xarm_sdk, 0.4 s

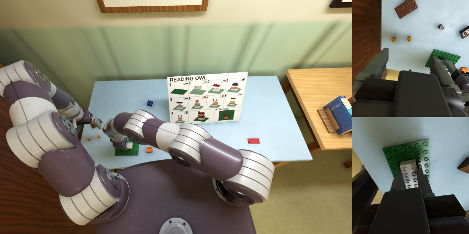R 340 237 37, 0 0 -100, 100 -9 0, 31. L 417 397 143, 1 0 -100, 0 -100 0, 94. Base. Camera 8 -3 920, 48 -5 -88, -10 -99 0
right.set_servo_cartesian([339.6, 237.1, 37.2, -180.0, -0.1, 84.9])
right.set_gripper_position(277)
left.set_servo_cartesian([416.9, 397.0, 142.9, 179.9, -0.3, 0.0])
left.set_gripper_position(850)
base.move(0.0, 0.0, 0.0)

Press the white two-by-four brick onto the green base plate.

right.set_servo_cartesian([339.3, 237.1, 29.5, -180.0, -0.2, 84.9])
right.set_gripper_position(0)
left.set_servo_cartesian([416.7, 396.9, 143.0, 180.0, -0.3, 0.0])
